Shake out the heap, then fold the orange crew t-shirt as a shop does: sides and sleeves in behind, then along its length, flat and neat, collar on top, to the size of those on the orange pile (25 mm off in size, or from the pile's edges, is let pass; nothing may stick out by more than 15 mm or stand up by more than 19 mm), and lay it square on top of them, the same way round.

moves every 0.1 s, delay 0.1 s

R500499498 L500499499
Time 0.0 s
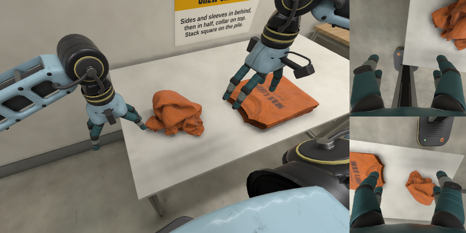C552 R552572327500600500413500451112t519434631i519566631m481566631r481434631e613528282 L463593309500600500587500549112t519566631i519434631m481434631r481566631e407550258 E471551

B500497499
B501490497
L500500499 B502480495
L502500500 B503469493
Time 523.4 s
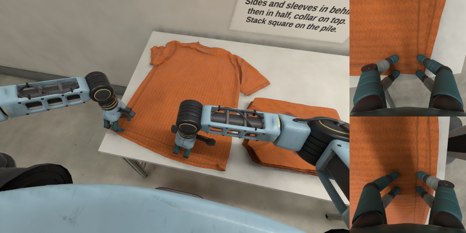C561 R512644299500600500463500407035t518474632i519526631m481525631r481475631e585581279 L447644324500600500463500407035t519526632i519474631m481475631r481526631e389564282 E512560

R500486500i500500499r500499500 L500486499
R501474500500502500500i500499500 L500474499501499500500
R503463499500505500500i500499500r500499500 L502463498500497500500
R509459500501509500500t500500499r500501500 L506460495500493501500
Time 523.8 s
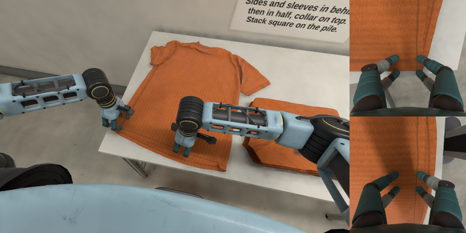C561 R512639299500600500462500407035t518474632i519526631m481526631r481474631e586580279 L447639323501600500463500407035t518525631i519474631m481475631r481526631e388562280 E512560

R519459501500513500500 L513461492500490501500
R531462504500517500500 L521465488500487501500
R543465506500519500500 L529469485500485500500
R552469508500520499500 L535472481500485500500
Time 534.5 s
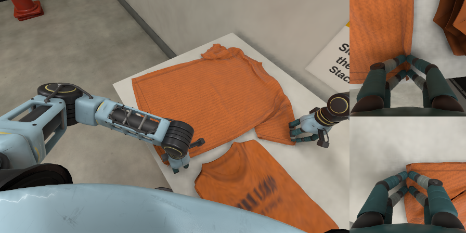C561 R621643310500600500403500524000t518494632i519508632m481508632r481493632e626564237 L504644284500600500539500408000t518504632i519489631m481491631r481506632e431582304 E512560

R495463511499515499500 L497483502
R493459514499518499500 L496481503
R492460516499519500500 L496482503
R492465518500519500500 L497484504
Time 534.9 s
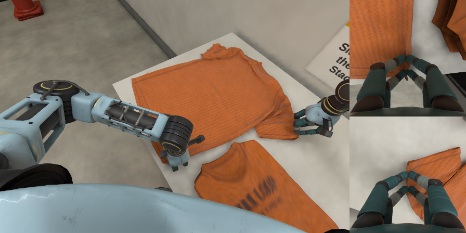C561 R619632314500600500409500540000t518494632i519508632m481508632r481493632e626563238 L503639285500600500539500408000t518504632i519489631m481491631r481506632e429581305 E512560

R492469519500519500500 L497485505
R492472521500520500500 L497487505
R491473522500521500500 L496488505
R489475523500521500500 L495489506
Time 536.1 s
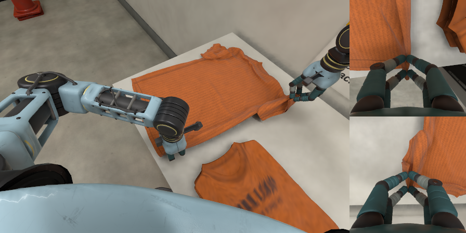C561 R611612335500600499448500586000t517494632i519508632m481508632r481493632e618562258 L500629291500600500539500408000t518504632i519489631m481491631r481506632e426576306 E512560

hold
hold
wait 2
B505503500
B516511500
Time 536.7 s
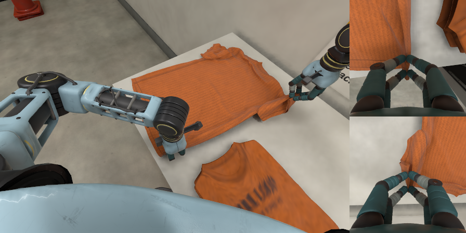C561 R611612335500600500448500586000t517494632i519508632m481508632r481493632e618562259 L500629291500600500539500408000t518504632i519489631m481491631r481506632e426576306 E512560

B529520500
B539527501
B544530501
B542529501
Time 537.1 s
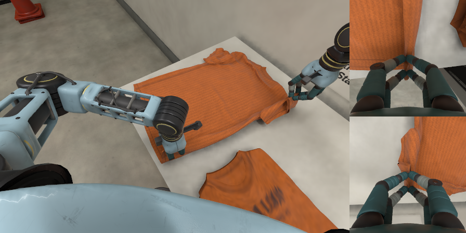C561 R611612336500600500448500586000t517494632i519508632m481508632r481493632e617562261 L500629292500600500539500408000t518504632i519489631m481491631r481506632e424576307 E512560

B535524500
B524516500
hold
hold
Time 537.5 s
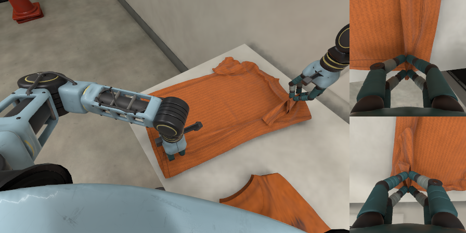C561 R611612334500600499448501586000t517494632i519508632m481508632r481493632e619562257 L501629290500600499539499408000t518504632i519489631m481491631r481506632e426575304 E512560

hold
hold
hold
hold
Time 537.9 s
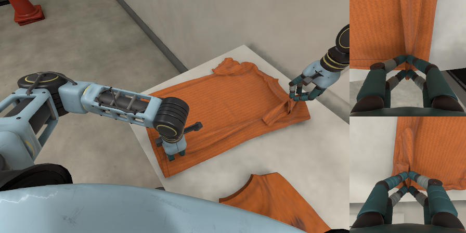C561 R611611335500600500448500586000t517494632i519508632m481508632r481493632e618562260 L500629291500600500539500408000t518504632i519489631m481491631r481506632e425576307 E512560

hold
hold
hold
hold
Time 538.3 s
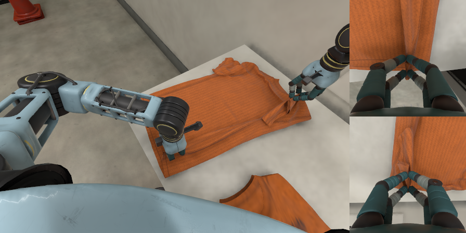C561 R611612335500600500448500586000t517494632i519508632m481508632r481493632e618562259 L500629291500600500539500408000t518504632i519489631m481491631r481506632e426576306 E512560

hold
hold
hold
R498499501501503500500
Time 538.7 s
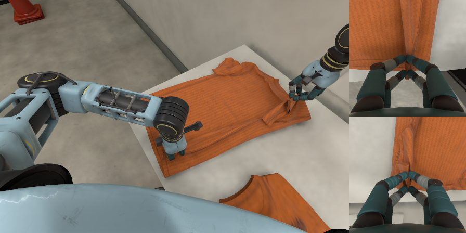C561 R611612335500600500448500586000t517494632i519508632m481508632r481493632e618562259 L500629291500600500539500408000t518504632i519489631m481491631r481506632e426576306 E512560

R497499504501507500500
R495501508502511500500 L499500500
R494502511503515500500 L499501501
R493504512504517500500 L499502501
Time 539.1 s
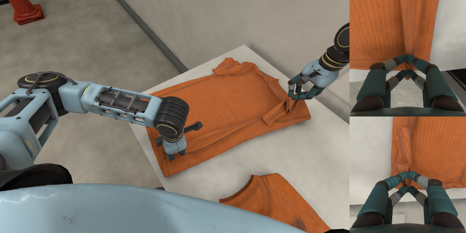C561 R611612337500600501454499589000t517494632i519508632m481508632r481493632e617562260 L500629291500600500539500408000t518504632i519489631m481491631r481506632e426576306 E512560

R493505513504519500500 L499502500
R493507513504519499500 L499503500
R493508513504519499500 L499503500
R493510513504518500500 L499504501
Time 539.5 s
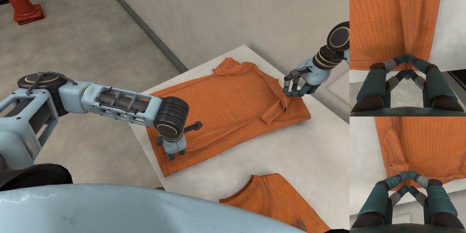C561 R609614341500600505473496596000t517494632i519508632m481508632r481493632e615563262 L500630291500600500539500408000t518504632i519489631m481491631r481506632e425576306 E512560

R493511513504518500500 L498504500
R492512513504518500500 L498505500
R492512513504519500500 L498505500
R492513513504519500500 L499505501
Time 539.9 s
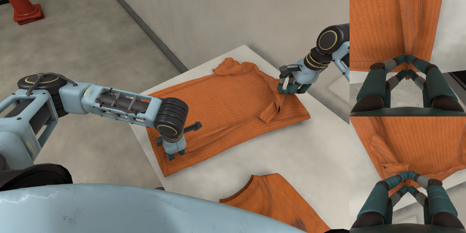C561 R607618346502600508494492599000t517494632i519508632m481508632r481493632e613565265 L500632291500600500539500408000t518504632i519489631m481491631r481506632e425576305 E512560

R492513513504519500500 L499505501
R492515513504518500500 L499506501
R493517513505518501500 L499507500
R492521513505518501500 L499508500
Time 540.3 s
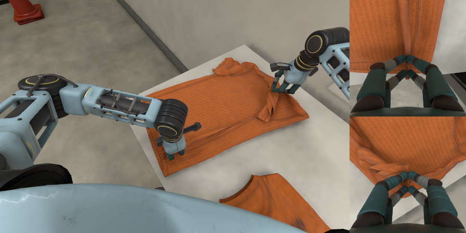C561 R604622351503599511515488598000t517494632i519508632m481508632r481493632e609568268 L500634292500600500539500408000t518504632i519489631m481491631r481506632e425577305 E512560

R493523513505518501500 L499508500
R492525513505518501500 L498509501
R492526512506518501500 L498510501
R493524510505515501500 L498509501
